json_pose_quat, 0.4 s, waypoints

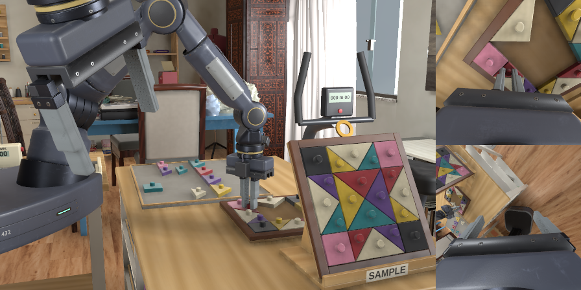R 603 -237 1125, 0 39 -92, 4 -92 -39, 110. L 453 404 836, 0 0 -100, 100 -9 0, 14. Base. Camera 919 -591 1197, -48 86 -19, 87 49 -1
{"right": {"position": [0.603, -0.237, 1.125], "rotation": [0.198, -0.980, -0.020, -0.003], "gripper": 0.110}, "left": {"position": [0.453, 0.404, 0.836], "rotation": [0.003, -0.739, -0.674, 0.001], "gripper": 0.014}, "base": [0.000, 0.000, 0.000]}

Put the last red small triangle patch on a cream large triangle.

{"left": {"position": [0.452, 0.404, 0.835], "rotation": [0.003, -0.736, -0.677, 0.001], "gripper": 0.028}, "base": [0.000, 0.000, -0.001]}
